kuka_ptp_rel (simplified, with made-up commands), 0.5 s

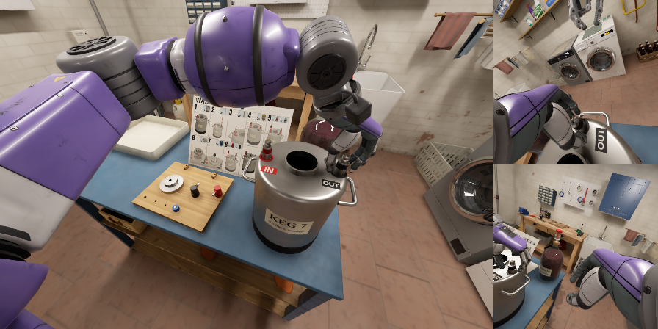R joints 120 95 -60 122 -79 64 -151, 435 -314 392, 17 32 -93, 97 10 21, 20, tips 15 29 125, 24 64 125, 6 64 125, -10 40 66. L joints 128 24 -86 103 84 -61 27, 485 -84 287, 0 -1 -100, -55 84 -1, 39, tips 16 -20 124, 24 -74 125, 6 -74 125, -10 -40 66. Torso joints 398. Base. Head 18 43. Camera 176 26 523, 70 23 -68, 32 -95 0

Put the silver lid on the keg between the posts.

R: PTP_REL {A1 0.06, A2 -0.16, A3 0.10, A4 0.03, A5 -0.11, A6 0.15, A7 0.20}
R: GRIP(20.0)
L: PTP_REL {A1 5.31, A2 4.71, A3 3.88, A4 -0.43, A5 6.32, A6 -5.64, A7 -0.99}
L: GRIP(60.5)
L: SET_thumb({thumb_x -0.3, thumb_y 8.5, thumb_z 0.1})
L: SET_index({index_x 0.0, index_y -8.6, index_z 0.0})
L: SET_middle({middle_x 0.0, middle_y -8.6, middle_z 0.0})
